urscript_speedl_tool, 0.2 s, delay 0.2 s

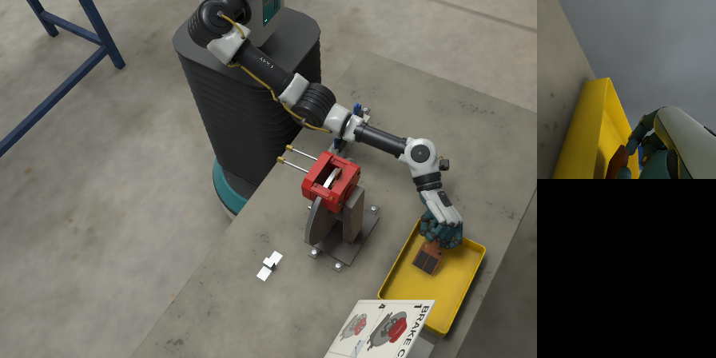R 259 1139 476, -31 73 -60, 69 -26 -67, 6, tips 17 31 107, 19 61 108, 7 45 63, -10 43 56, -22 41 51. Base. Camera 1950, -11 85 52, 99 13 0

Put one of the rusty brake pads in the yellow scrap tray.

speedl(in_tool([0.000, 0.000, 0.000, 0.00, 0.00, 0.00]), a=5)
rq_move(229)
set_thumb([-0.006, -0.041, 0.011])
set_index([-0.003, 0.040, 0.017])
set_middle([0.000, 0.000, 0.000])
set_ring([0.000, 0.000, 0.000])
set_little([0.000, 0.000, 0.000])
set_base([0.000, 0.000, 0.00])
